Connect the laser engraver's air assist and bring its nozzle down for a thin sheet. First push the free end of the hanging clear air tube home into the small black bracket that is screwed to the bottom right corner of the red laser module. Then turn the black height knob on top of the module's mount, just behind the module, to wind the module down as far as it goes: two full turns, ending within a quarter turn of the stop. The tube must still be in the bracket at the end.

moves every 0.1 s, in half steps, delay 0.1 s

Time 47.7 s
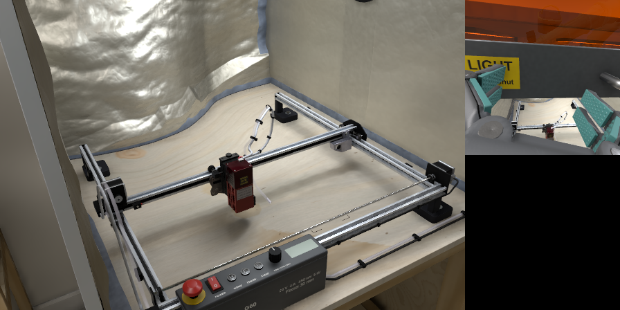C530 R508501370464507593591523534112e630442353

hold
R500502500
R500508498e500508500
R500516500e500518500
R500526500e500528498
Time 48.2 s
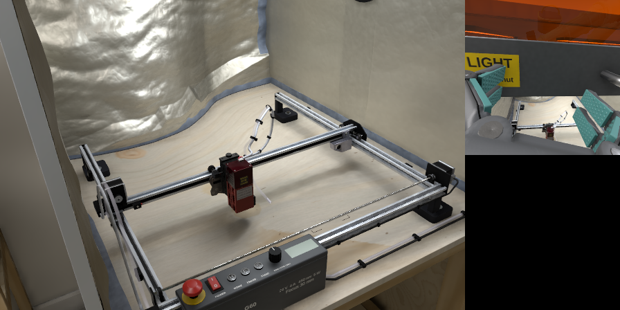C530 R508503370464507593591523534112e630444354

R500534500e500536498
R498542498e500542500
R498548500e498546502
R500552500e495546503
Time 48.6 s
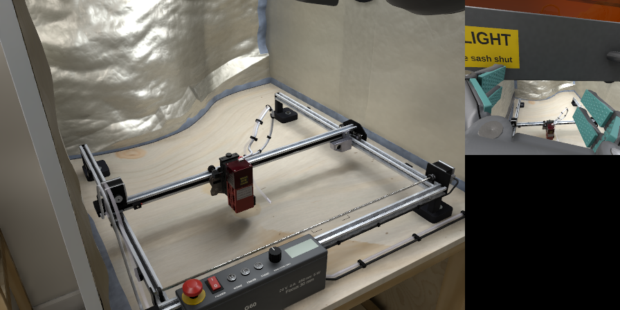C530 R508511370464507593591523534112e629451353

R500550500e497544503
R500542500e498540500
R500538498e500540498
R500538498e502540498
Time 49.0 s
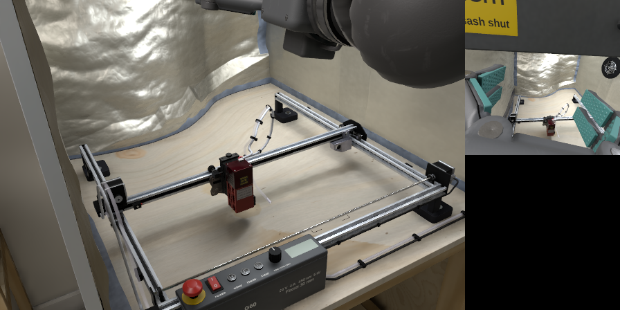C530 R508522370464507593591523534112e629462354

R500540500e500542500
R500540500e500540500
R498540500e500540502
R498540498e500540500
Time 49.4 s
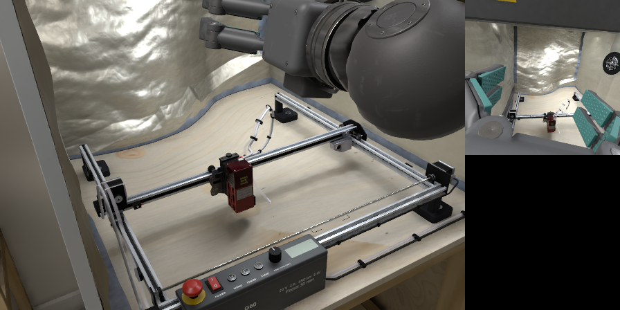C530 R508530370464507593591523534112e629469354

R500538498e500540500
R500538500e502540500
R500540500e500540500
R500540500e500540500
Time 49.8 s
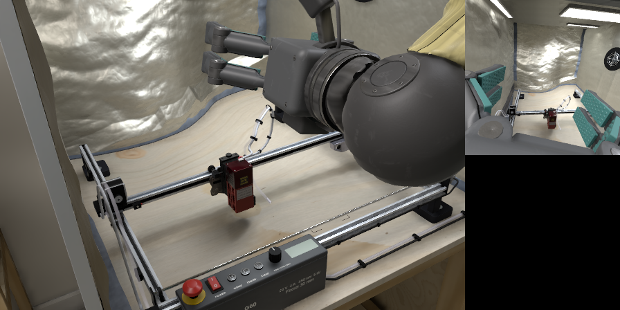C530 R508540370464507593591523534112e629480354

R500538500e500538500
R500536500e500538498
R500538498e500540498
R498540498e500542500
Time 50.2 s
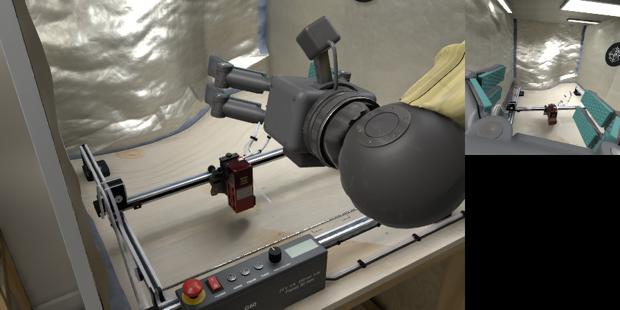C530 R508548370464507593591523534112e629489354

R498542500e500542502
R500542500e500540500
R500540500e500540500
R500538500e502540500
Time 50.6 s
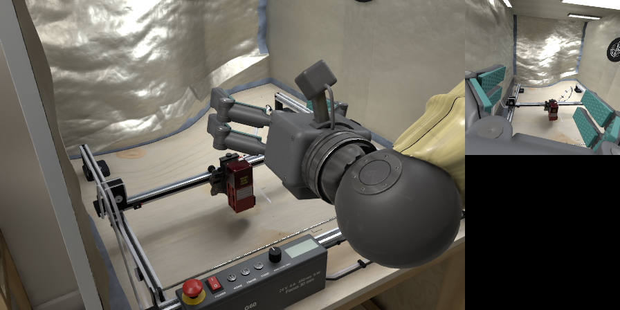C530 R508557370464507593591523534112e629498354

R500538500e502540500
R500540500e500540500
R500538498e500540498
R500532498e505538497
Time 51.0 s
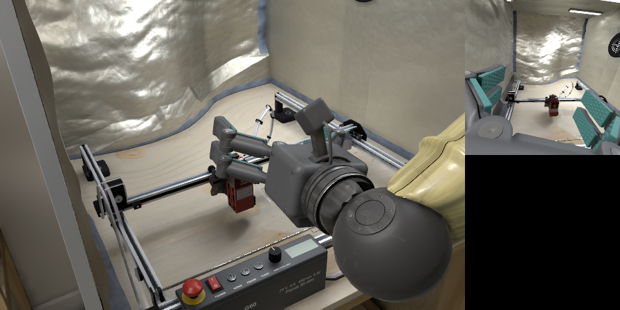C530 R508566370464507593591523534112e629506354

R500522500e507532497
R500512500e502518498
hold
hold
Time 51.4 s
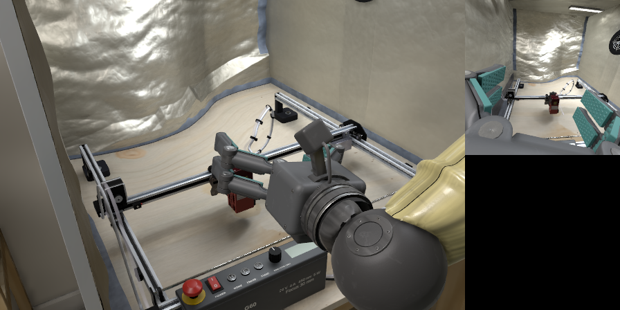C530 R508569370464507593591523534112e630511353

R512514521507490479500
R523526544513480458500
R531528554517478450500
R530528551517476450500
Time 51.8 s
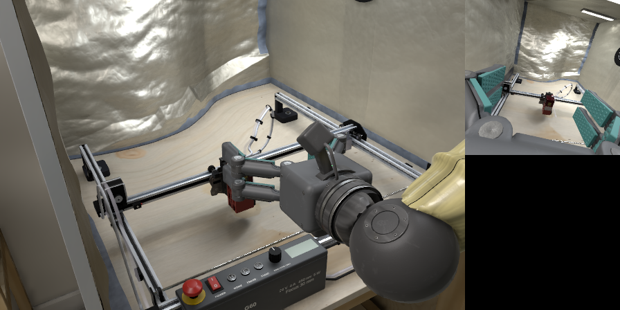C530 R513573378456509589590497544112e639510355

R526528549517476450500
R528528549518476453500
R530528549520476453500e559494492
R528526549520476453500
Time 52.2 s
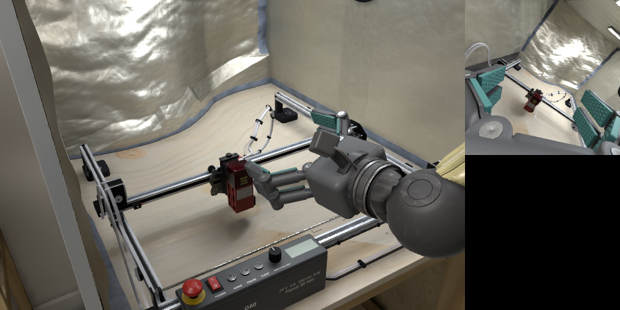C530 R519579389445515582572459556112e653509355

R526524549522474456500
R528526549523474458500
R530528551523472458500
R528526549525472458500
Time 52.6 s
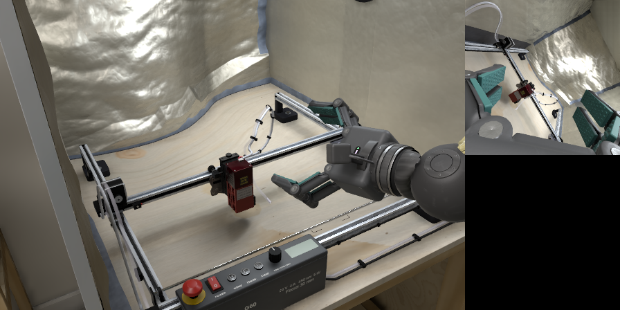C530 R525585400435521573541429558112e664509354

R528526549527472461500
R528526549528470463500
R528526551528470463500
R528526551530470466500
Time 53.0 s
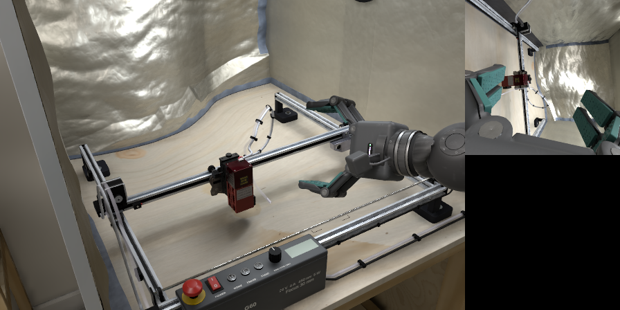C530 R531591411427527563506411545112e672511354

R526526549532470466500
R528528549531468468500
R528526549531466470500
R530526551533466470500
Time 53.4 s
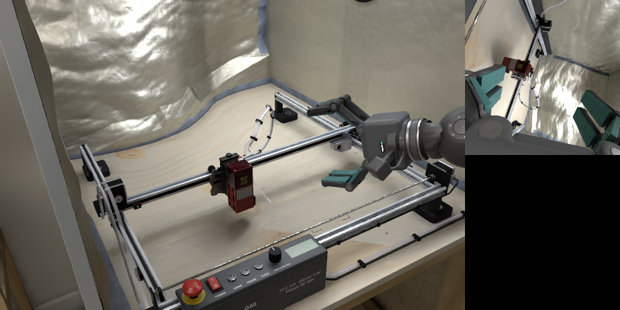C530 R537596422420532551475405520112e680517358

R528526551535466473500
R526526549536466475500
R526526549536464477500
R524528548535464479500
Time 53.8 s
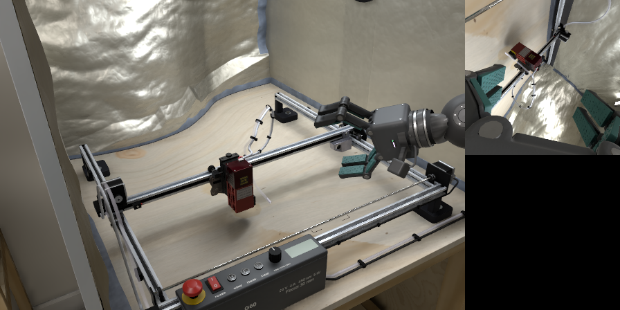C530 R543602433415536538455412485112e692530367

R521530547535466481500
R513534544532468482500
R502540537530470484500
R493546533529472488500
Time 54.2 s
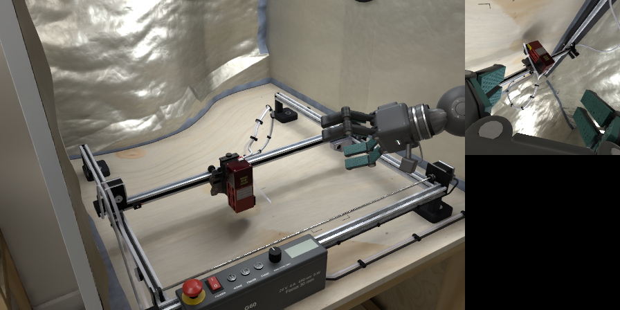C530 R546610442413541527451427452112e701551379

R484552527526474491500
R477558524524476491500
R467560521522478492500
R464558517520480494500
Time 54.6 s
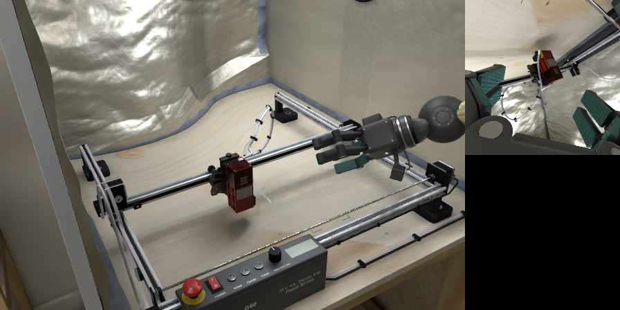C530 R541622448412543518457442431112e699571389

R478538509511488496500
R494512501
hold
hold
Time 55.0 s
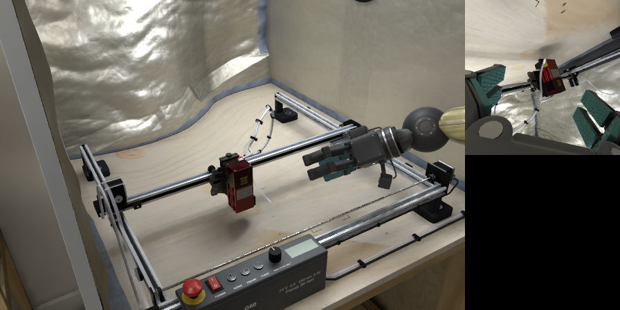C530 R539627450412544516460446426112e697577392

R498500500500500500500
hold
hold
R498498500e496492499
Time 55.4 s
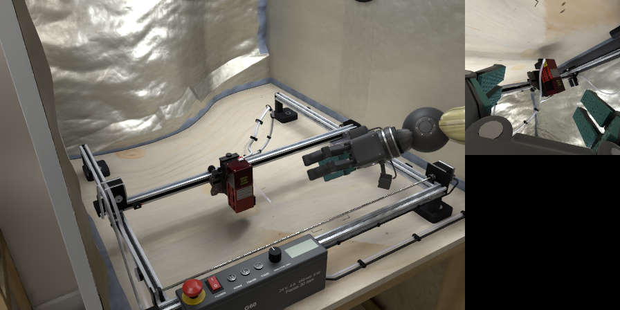C530 R538627450412544516460446426112e697577392

R498498500e493480496
Re491476496
Re491474494
Re493480496
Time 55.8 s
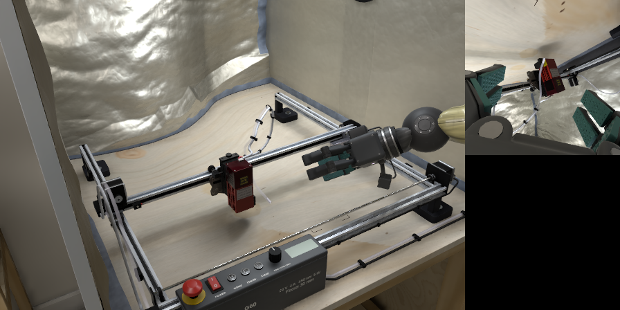C530 R538627450411544516460446426112e695573391

hold
hold
hold
hold
R481508504500500500460
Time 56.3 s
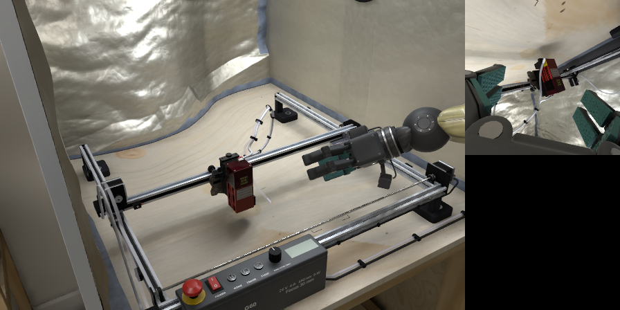C530 R538627450412544516460446426112e695572391

R465516509500500500460
R457520511500500500460
R459518510502500500460
R459518510502500500460
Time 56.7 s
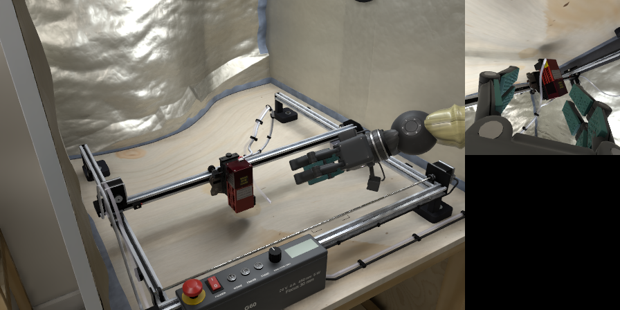C530 R532630451412544516460446426073e689573394

R459518510500500500466
R459518512500502500500
R461518510
R463516508
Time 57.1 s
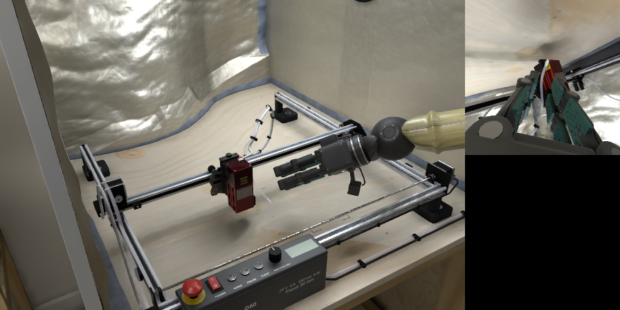C530 R522635454412544516460446426024e677577398

R468516507
R472510506
R479510504
R481510504
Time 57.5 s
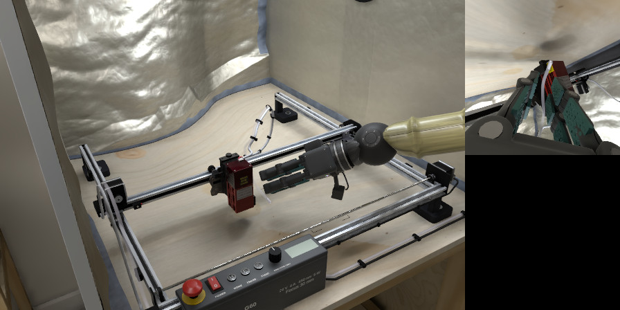C530 R516638456412544516460446426024e671579399

R483508503
R487504501
R496500499
hold
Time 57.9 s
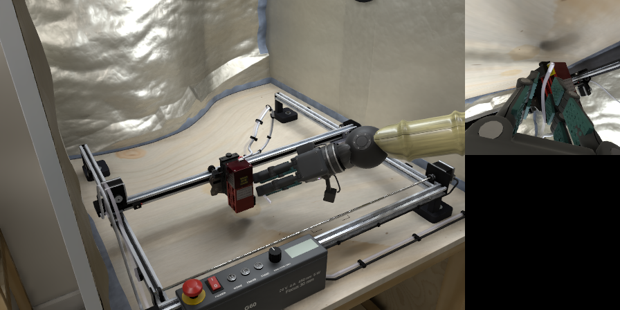C530 R513639457412544516460446426024e669580400

hold
R500500500500500500476
hold
hold
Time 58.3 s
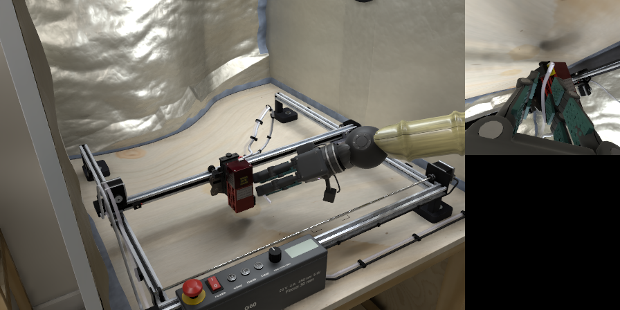C530 R513639457412544516460446426019e669580400

hold
hold
hold
hold
R499502504492512500500
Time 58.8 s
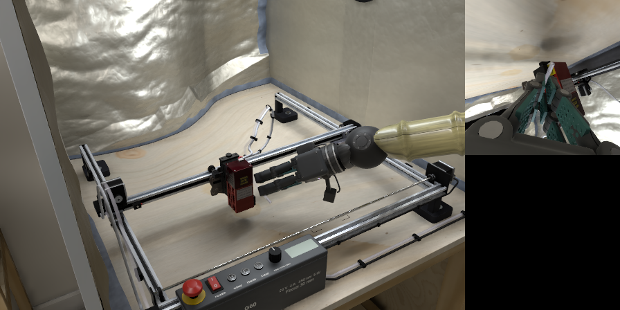C530 R513639457412544516460446426005e669580400

R500506510482524498500
R501504513478528497500
R503504513478528497500
R503506513478528497500
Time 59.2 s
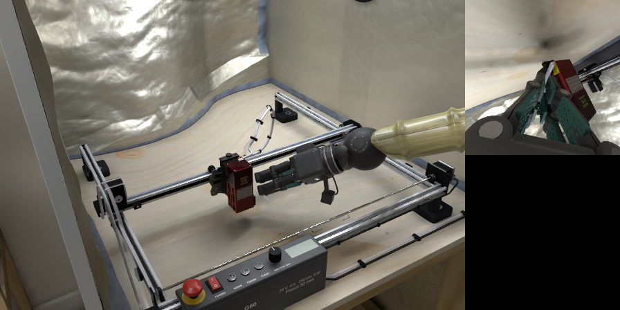C530 R513640459415547525449438441005e662567397

R503508513478530499500
R502506511480530500500
R504506509480530500500
R507508508482530500500
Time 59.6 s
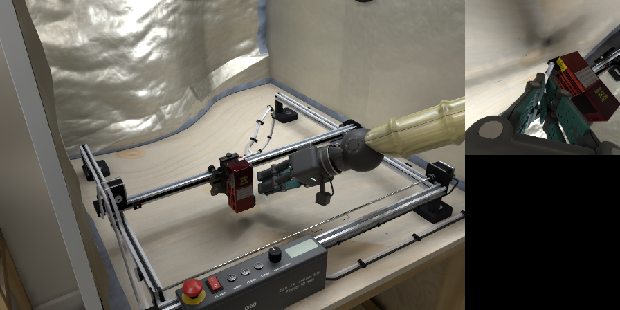C530 R514642462421551534439430464005e652554392

R505508507481532502500
R503506507481532502500
R505506507481532502500
R505508505483532504500
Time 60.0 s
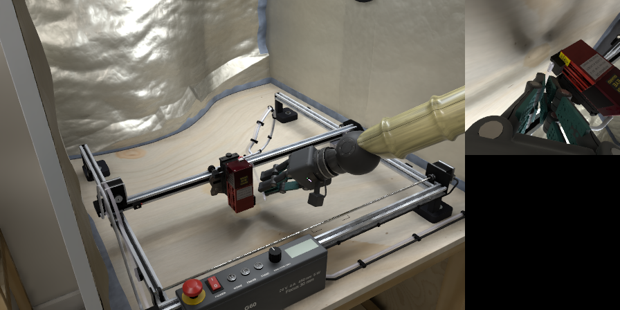C530 R515643463429555544435425489005e640544385

R505508505483532504500
R503510505485532505500
R503508503484532507500
R504508501484532507500
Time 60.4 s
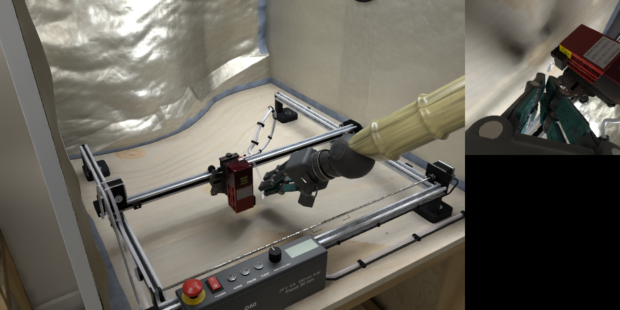C530 R516644464436557552438422510005e632539380

R506508501484534507500
R504508501486534507500
R502506500488534508500
R502508498490534510500
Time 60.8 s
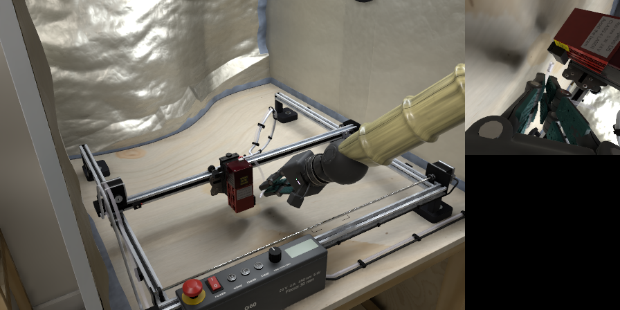C530 R517646464447559560450420535005e616532371

R500508498490534510500
R500508500490530510500
R497506503490526508500
R496506511492520507500
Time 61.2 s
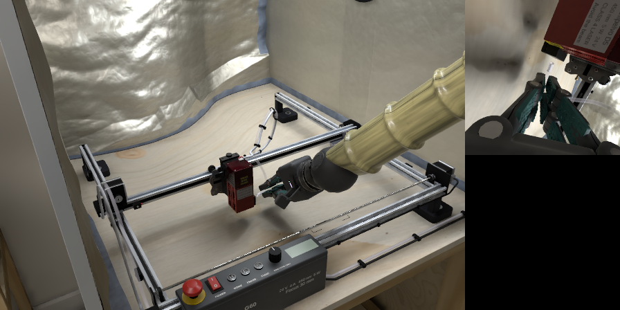C530 R517647464457560567467420550005e605530365

R492506517495512503500
R490508518
R488506520498502500500
R493504513
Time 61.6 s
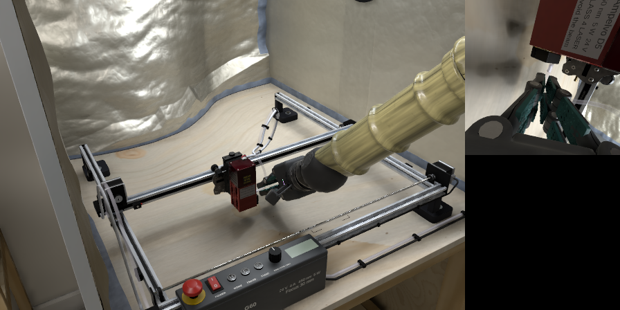C530 R515648467460561569472421554005e598532362

R497504505
hold
hold
hold
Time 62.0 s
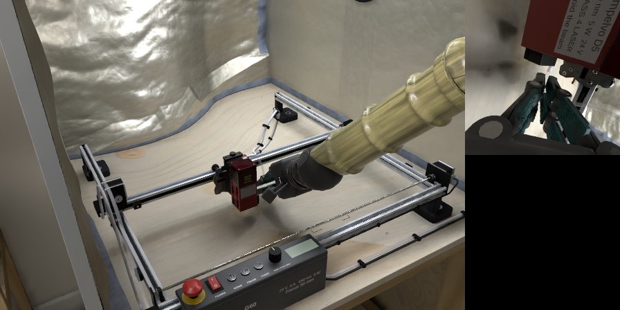C530 R515648468461561569472421554005e597533362

hold
hold
hold
hold
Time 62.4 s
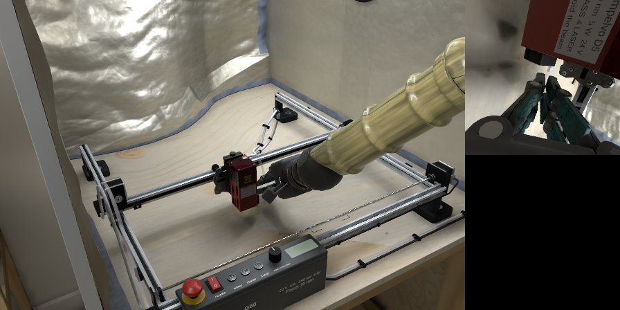C530 R515648468461561569472421554005e597533362

hold
hold
hold
R498504502
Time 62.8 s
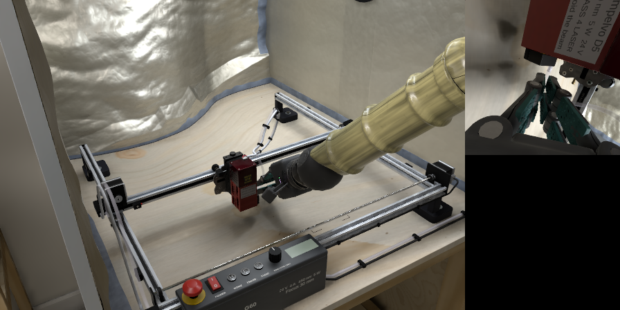C530 R515648468461561569472421554005e597533362

R496506501
R494508499
R495506497
R496504499
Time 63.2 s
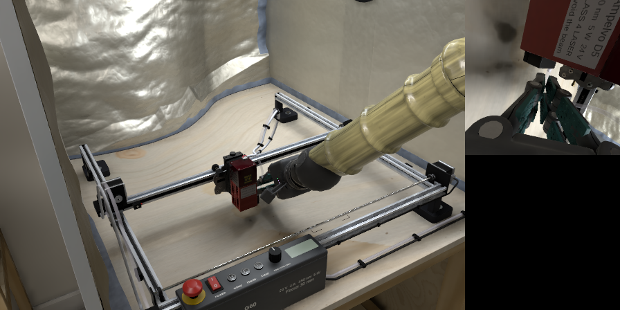C530 R514648468461561569472421554005e596533362

hold
hold
hold
R500506498
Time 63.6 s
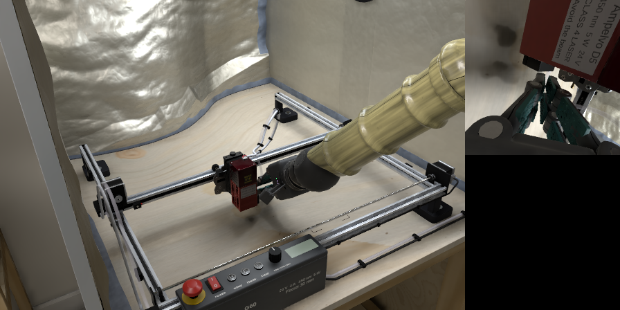C530 R513648468461561569472421554005e596533362

R501506496
R501506496
R503506497
R500506498502494502500
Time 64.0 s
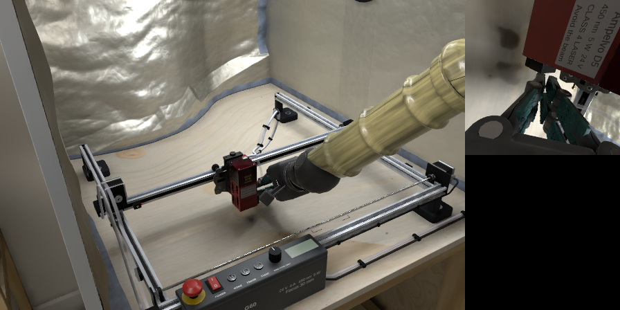C530 R513649467461561569472421554005e596533362

R500504502505488507500
R497506505506484510500
R497504505506480510500
R495504505503478513500
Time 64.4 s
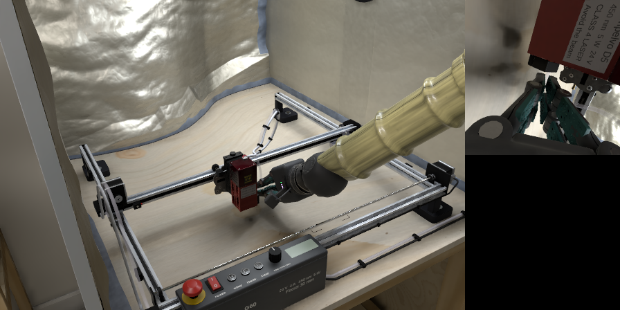C530 R513649468451555568471417547005e613538375

R495506505501478516500
R495508505498478518500
R493506505496478518500
R493506505493478515500
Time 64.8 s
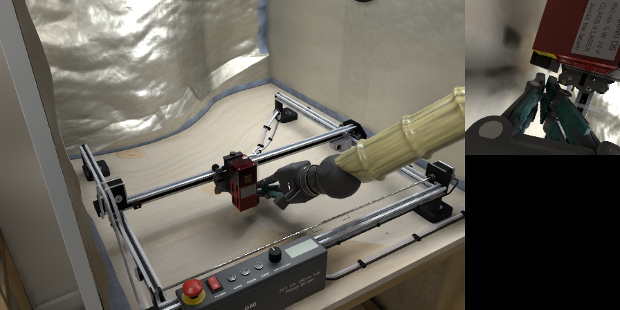C530 R512650469436548559475413543005e635552389

R495508503489478514500
R495508503487478514500
R493508503487478512500
R493508503487478512500
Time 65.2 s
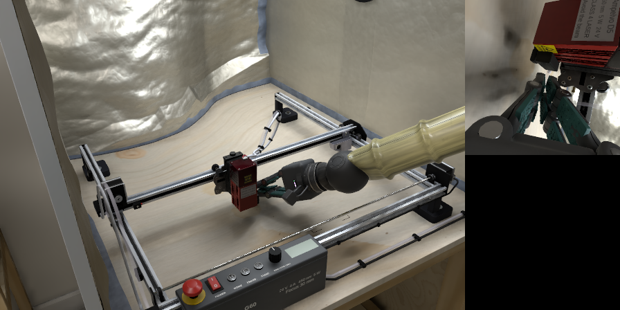C530 R511651469424546545476415546005e649567397

R491508502487478512500
R493508503488478510500
R493508503488478510500
R493508505488478510500
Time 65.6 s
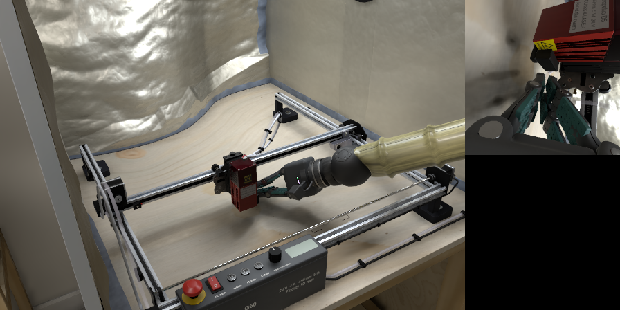C530 R509652470415543529475417550005e657582402

R493510505490478510500
R497508505492486507500
hold
hold
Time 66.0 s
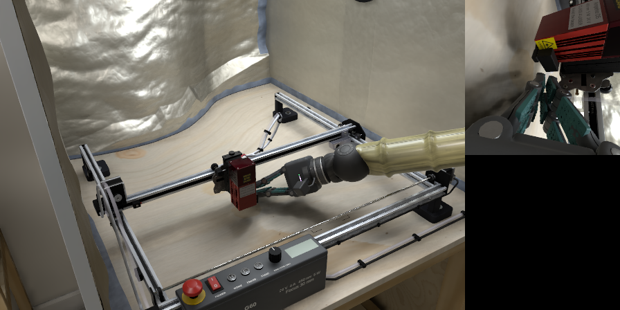C530 R509653470410539519475418551005e659591403

hold
hold
hold
hold
